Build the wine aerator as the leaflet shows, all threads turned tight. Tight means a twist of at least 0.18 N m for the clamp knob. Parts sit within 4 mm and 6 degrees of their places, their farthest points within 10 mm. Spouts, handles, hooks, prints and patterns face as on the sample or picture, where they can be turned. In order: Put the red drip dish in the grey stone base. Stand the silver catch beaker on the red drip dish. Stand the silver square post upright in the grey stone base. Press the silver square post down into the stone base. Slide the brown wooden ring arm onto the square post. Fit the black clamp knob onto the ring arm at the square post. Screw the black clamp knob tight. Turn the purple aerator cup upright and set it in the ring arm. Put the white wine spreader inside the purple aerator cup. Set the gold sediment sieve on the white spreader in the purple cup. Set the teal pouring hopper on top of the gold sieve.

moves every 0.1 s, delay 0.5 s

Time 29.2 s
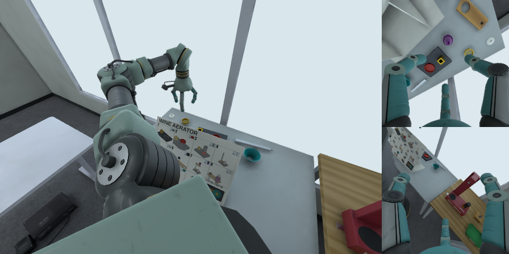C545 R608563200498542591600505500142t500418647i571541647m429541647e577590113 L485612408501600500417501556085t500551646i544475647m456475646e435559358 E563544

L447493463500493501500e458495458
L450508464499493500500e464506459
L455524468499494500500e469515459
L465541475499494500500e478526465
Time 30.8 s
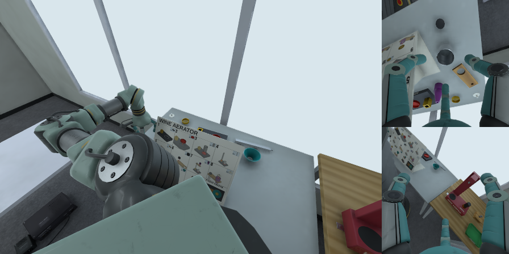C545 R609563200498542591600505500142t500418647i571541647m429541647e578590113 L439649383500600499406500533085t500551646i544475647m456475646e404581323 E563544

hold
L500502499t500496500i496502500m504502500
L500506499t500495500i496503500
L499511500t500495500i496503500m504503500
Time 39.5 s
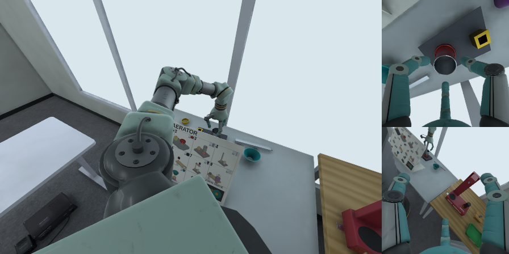C545 R608563200498542591600505500142t500418647i571541647m429541647e577590113 L537647401500600500409500541070t500543646i537479647m462478647e480560369 E563544

hold
hold
hold
B500500499
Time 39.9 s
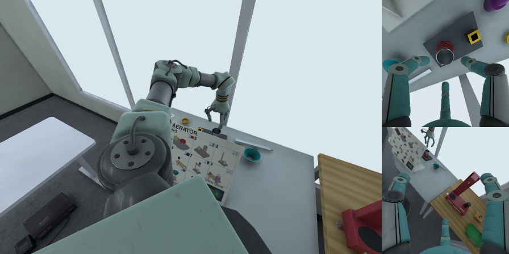C545 R608563200498542591600505500142t500418647i571541647m429541647e577590113 L537637401500600500409500541071t500543646i537478647m462478647e478557369 E563544

B500500493
B500500482
B500500468
B501499456
B501499445
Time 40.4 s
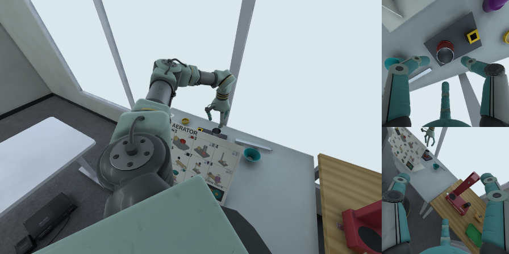C545 R608563200498542591600505500142t500418647i571541647m429541647e577590113 L537637401500600500409500541071t500543646i537478647m462478647e478557369 E563544

B501499436
B500499429
B500499425
L498498499 B500500423
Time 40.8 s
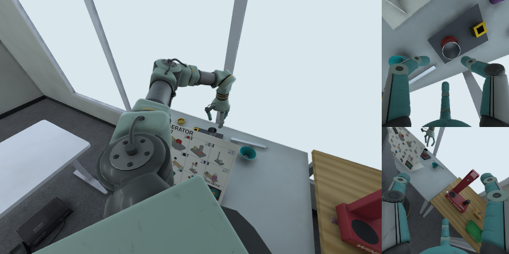C545 R608562200498542591600505500142t500418647i571541647m429541647e575590111 L537637401500600500409500541071t500543646i537479647m462478647e481557369 E563544

B501500423
B501499425
B501499430
B500499438
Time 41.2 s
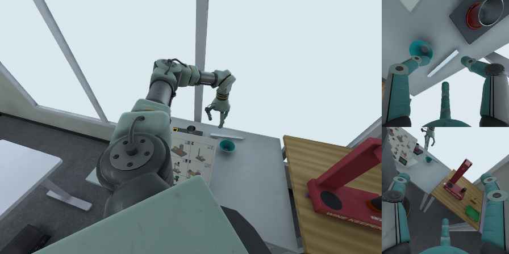C545 R608563200498542591600505500142t500418647i571541647m429541647e576590113 L537637401500600500409500541071t500543646i537479647m462478647e477557369 E563544

B500499448
B500500459
B501500471
B500500484
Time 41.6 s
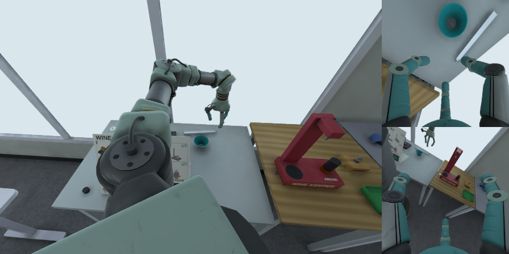C545 R608562200498542591600505500142t500418647i571541647m429541647e574590111 L537637401500600500409500541071t500543646i537479647m462478647e481557369 E563544

hold
hold
hold
hold
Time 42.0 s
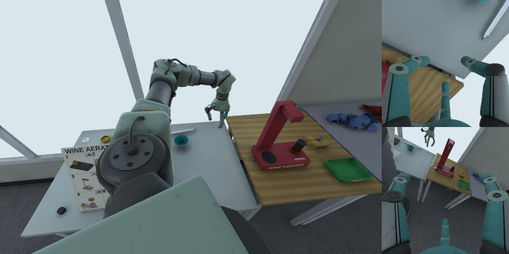C545 R608563200498542591600505499142t500418647i571541647m429541647e576591113 L537637402499600500409500541071t500543646i538479647m462478647e479557370 E563544

hold
L489503502500501500500
L476509505500503500500
L461515509500508500500
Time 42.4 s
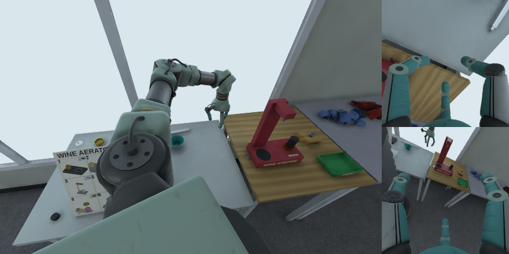C545 R608563200498542591600505499142t500418647i571541647m429541647e577590113 L537637401500600500409500541071t500543646i538479647m462478647e478557369 E563544

L453519512500514500500
L450520513500518500500
L451520513500521500500
L452519512500522500500
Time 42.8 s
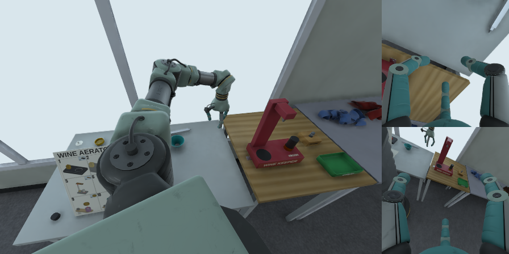C545 R608563200498542591600505500142t500418647i571541647m429541647e576590113 L533638402499600500409500542071t500543646i538478647m462478647e475557369 E563544

L452519512500522500500
L452519512500522500500
L452519512500522499500
L452519512500522499500
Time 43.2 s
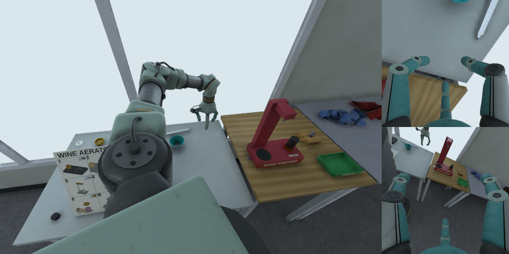C545 R608562200498542591600505500142t500418647i571541647m429541647e577590113 L517646407499600500419500559071t500543646i538479647m462478647e465559368 E563544

L451519512500522500500
L452520512501522500500
L453521512501521500500
L457523511501516500500
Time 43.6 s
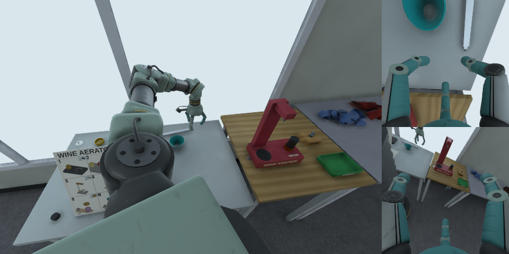C545 R608563200498542591600505500142t500418647i571541647m429541647e577590113 L498654412500600499441501581071t500543646i538478647m462478647e457561366 E563544

L464525509500512500500
L476524505
L487521502
L496513500
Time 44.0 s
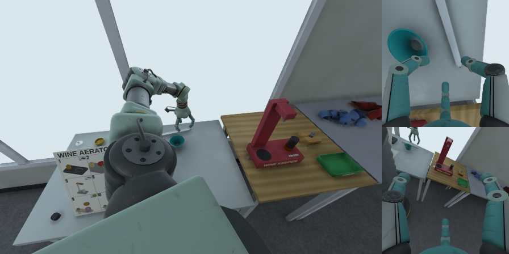C545 R608563200498542591600505500142t500418647i571541647m429541647e577590113 L481662417500600500465500594071t500543646i538478647m462478647e454563365 E563544

hold
L500500499
hold
hold
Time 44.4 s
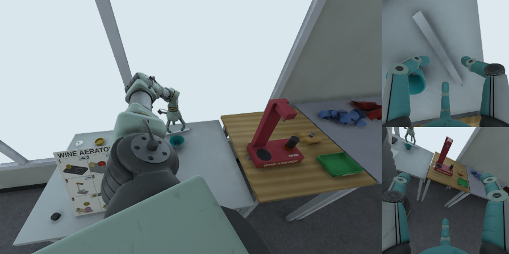C545 R608562200498542591600505500142t500418647i571541647m429541647e577590113 L473670419500600499472501596071t500543646i538479647m462478647e457569365 E563544

L499506499
L499513499501501500500
L500516499
L500514499
L500508499
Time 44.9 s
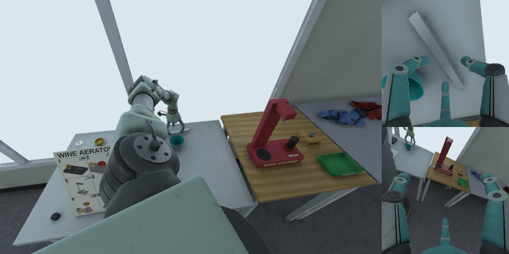C545 R608562200498542591600505499142t500418647i571541647m429541647e577590113 L473672419500600500472500596071t500543646i538478647m462478647e458570365 E563544

L499503499
hold
hold
Lt500489500i492505500m508505500
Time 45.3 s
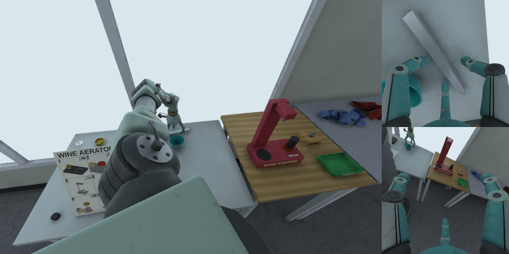C545 R608563200498542591600505500142t500418647i571541647m429541647e577590113 L473677419500600500473500596071t500543646i538478647m462478647e460574365 E563544

Lt500486504i486508500m514508500
Lt500480500m514508500
Lt500478497i492505500
Lt500473492i493504500m507504500
Lt500476492i492505499m507504499
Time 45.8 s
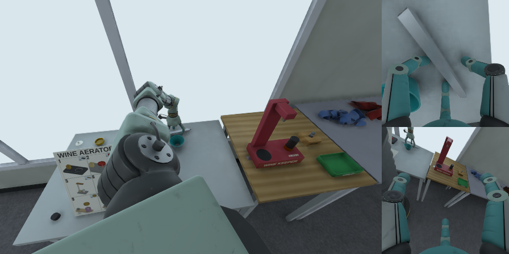C545 R608562200498542591600505500142t500418647i571541647m429541647e577590113 L473678419500600500473500596070t500543646i537479647m462479647e461575365 E563544

Lt500477491i491506498m507506498
Lt500477490i491510496m507509496
Lt500476488i492514494m507514495
Li493518493m507518493
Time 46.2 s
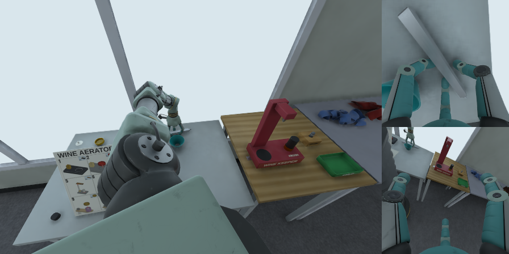C545 R608563200498542591600505500142t500418647i571541647m429541647e577590113 L473678419500600500473500596034t500518646i525485647m476486647e461575365 E563544

hold
hold
hold
L500486500
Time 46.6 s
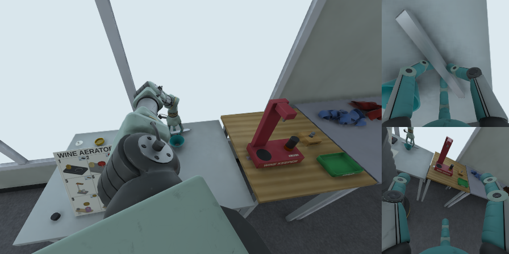C545 R608562200498542591600505500142t500418647i571541647m429541647e577590113 L473678419500600500473500596030t500510646i523482648m477482648e461575365 E563544

L502473499500500499500
L510457496500501495500
L518449491499502490500
L525450488499504485500
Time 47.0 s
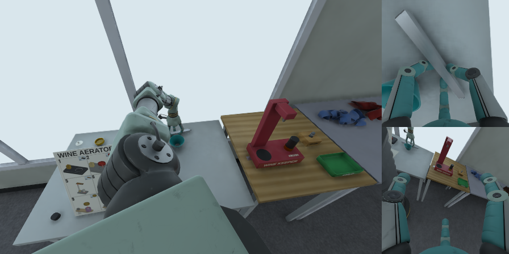C545 R608563200498542591600505500142t500418647i571541647m429541647e577590113 L473678419500600500473500596030t500510647i523482647m477482647e461575365 E563544

L527457487498505481500
L528466488498505478500
L528471489499505477500
L528474489500505477500
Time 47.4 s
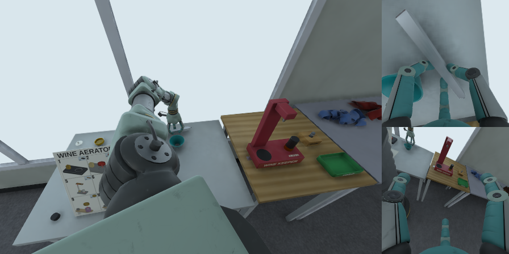C545 R608562200498542591600505499142t500418647i571541647m429541647e577590112 L475669418503600500473501596030t500511647i523482647m477483647e453566364 E563544

L528475488500505477500
L528475488500505477500
L528475488500505477500
L528475487501505477500
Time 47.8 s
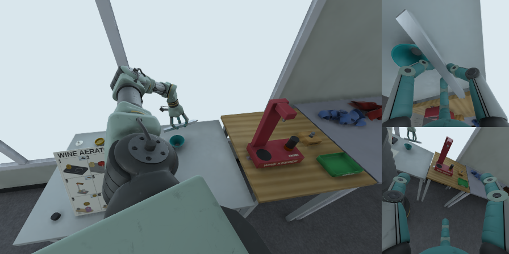C545 R608563200498542591600505500142t500418647i571541647m429541647e577590113 L486655414526596497480508598030t500511647i523482647m477483646e444559362 E563544

L528475487501505476500
L528475488501504476500
L528475488502504476500
L529475488502503477500
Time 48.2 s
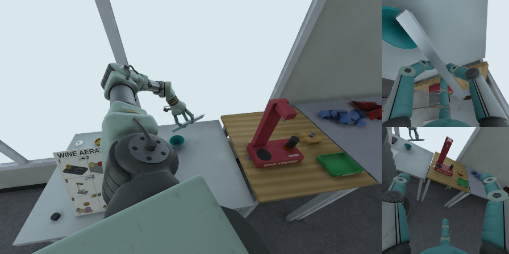C545 R608562200498542591600505500142t500418647i571541647m429541647e577590113 L497646410552585495489512599030t500511647i523483647m477483646e440557360 E563544

L529476487502503477500
L530476487502503477500
L529476488503503476500
L529476488503502476500
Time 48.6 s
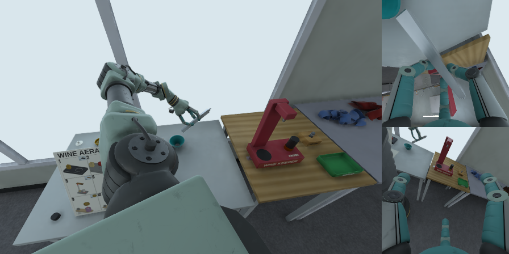C545 R608562200498542591600505500142t500418647i571541647m429541647e577590113 L508637406574567492499513599030t500511647i523483647m477483646e439557360 E563544

L530476488503501477500
L531475487503501477500
L533473486503501478500
L534472486503501481500
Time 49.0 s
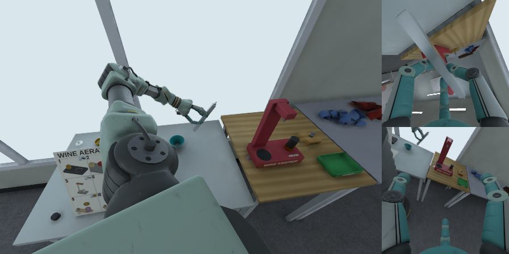C545 R608562200498542591600505500142t500418647i571541647m429541647e577590113 L519629402589544490506510599030t500511647i523483647m477483646e440558360 E563544

L534472486502500486500
L528476488501500491500
L521480490
L512488494
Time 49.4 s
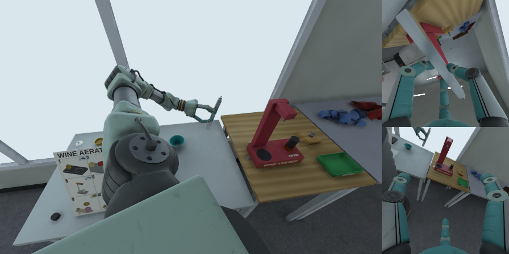C545 R608562200498542591600505499142t500418647i571541647m429541647e577590113 L530620398598517490510504599030t500511647i523483647m477483646e445561362 E563544

hold
hold
hold
B499500500
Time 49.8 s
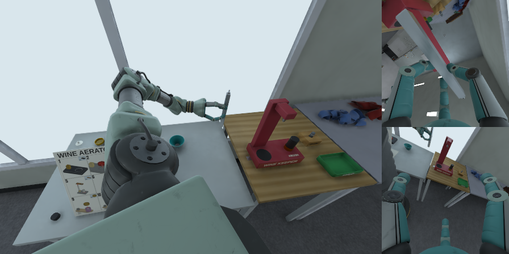C545 R608563200498542591600505499142t500418647i571541647m429541647e577590113 L542610393599501490510500599030t500511647i523483647m477483646e447562363 E563544

B493503504
B480507512
L495497498501500499500 B466512520
B454516526
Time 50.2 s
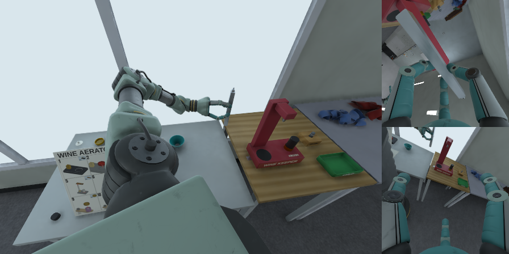C545 R608563200498542591600505500142t500418647i571541647m429541647e577590113 L544609393599500490510500599030t500511647i523483647m477483646e447561363 E563544

B446519531
L495498500 B443520533
B445519532
B451517528
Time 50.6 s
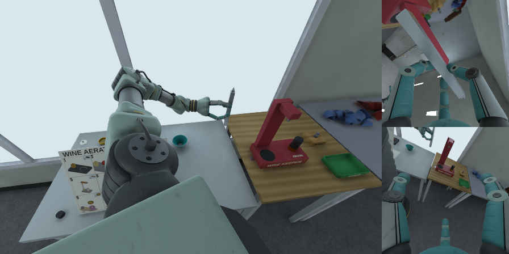C545 R607563199498542591600506500142t500418647i571541647m429541647e573591112 L542609393599501489511500599030t500511647i523483647m477483646e443561362 E563544

B460514523
B473510516
B487505508
B492504506
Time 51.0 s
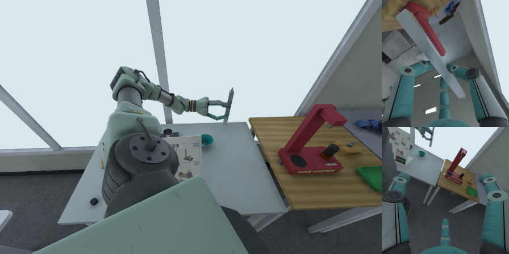C545 R608562200498542591600505500142t500418647i571541647m429541647e579591112 L544609393599500490510499599030t500511647i523483647m477483646e449561363 E563544

B486510510
B474519518
B462527525
B453532530
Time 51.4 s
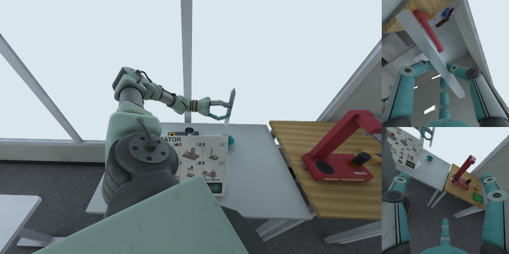C545 R609562200499542591600505499142t500418647i571541647m429541647e580590113 L545609393599500489511499599030t500511647i523483647m477483646e450562363 E563544

B449534533
B450533532
B456530529
B464524524
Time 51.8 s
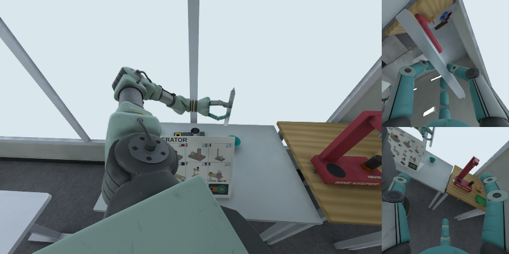C545 R606563200498542591600506500142t500418647i571541647m429541647e575591112 L541609393599501490510499599030t500511647i523483647m477483646e447561363 E563544

B475517517
B488508509
hold
hold
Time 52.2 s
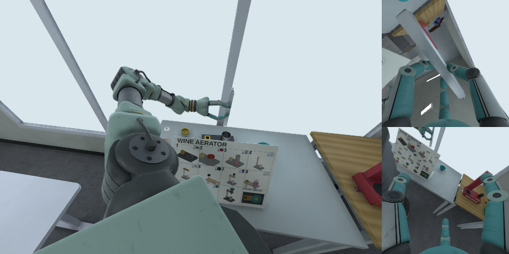C545 R609562199499542591600504500142t500418647i571541647m429541647e580590112 L545609393599500489511499599030t500511647i523483647m477483646e450561362 E563544

hold
hold
hold
hold
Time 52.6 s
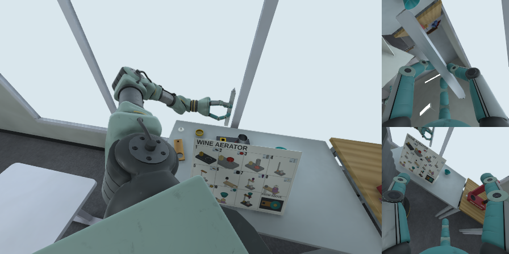C545 R609562199499542591600505499142t500418647i571541647m429541647e579590112 L545609392599500489511499599030t500511647i523483647m477483646e449561363 E563544

hold
hold
hold
hold
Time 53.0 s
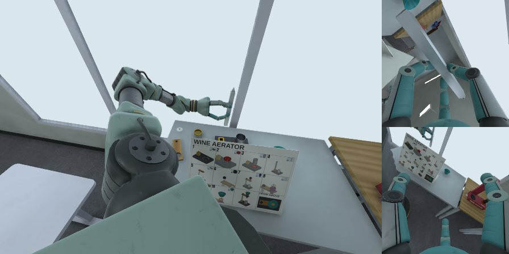C545 R608562200498542591600505500142t500418647i571541647m429541647e577590113 L544609393599500490510499599030t500511647i523483647m477483646e447561363 E563544

hold
L498509499
L498522499
L499538499
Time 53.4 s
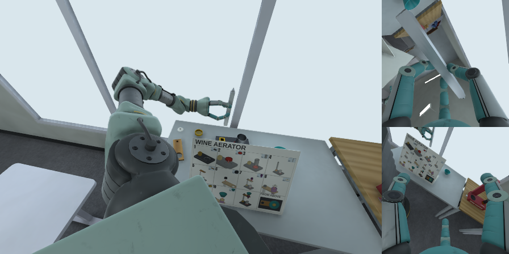C545 R608563200498542591600505499142t500418647i571541647m429541647e577590113 L544609393599500489511499599030t500511647i523483647m477483646e447562363 E563544

L499546500
L499548499
L499544499
L499534498
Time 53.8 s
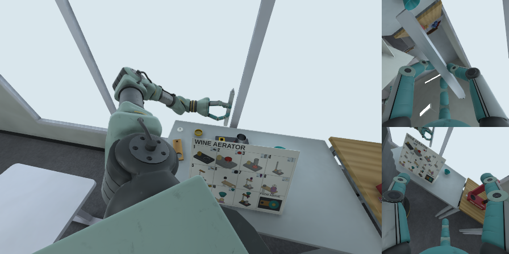C545 R608562200498542591600505500142t500418647i571541647m429541647e577590113 L544612393599500489511499599030t500511647i523483647m477483646e449563364 E563544

L499524498
L499512499
hold
hold
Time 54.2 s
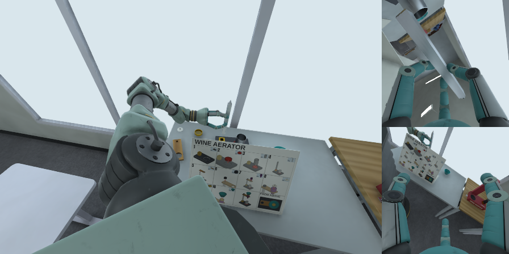C545 R608563200498542591600505499142t500418647i571541647m429541647e577590113 L544629393599500489511499599030t500511647i523483647m477483646e459574364 E563544

hold
hold
L499500498499497500500
L499502497499494500500
